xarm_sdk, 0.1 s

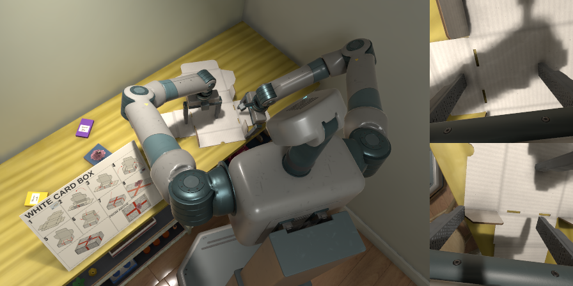R 531 -140 52, 21 12 -97, 98 -6 20, 128. L 618 28 15, 0 0 -100, -5 -100 0, 128. Base. Camera -229 350 1367, 45 -22 -86, -30 -95 8
right.set_servo_cartesian([530.9, -140.0, 51.6, 168.4, -7.7, 87.9])
right.set_gripper_position(850)
left.set_servo_cartesian([617.6, 28.3, 14.7, 180.0, -0.1, -2.7])
left.set_gripper_position(850)
base.move(0.0, 0.0, 0.0)

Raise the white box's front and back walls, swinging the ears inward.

right.set_servo_cartesian([555.5, -141.2, 81.8, 168.4, -7.7, 87.5])
right.set_gripper_position(848)
left.set_servo_cartesian([617.2, 28.6, 0.8, 179.9, -0.2, -2.7])
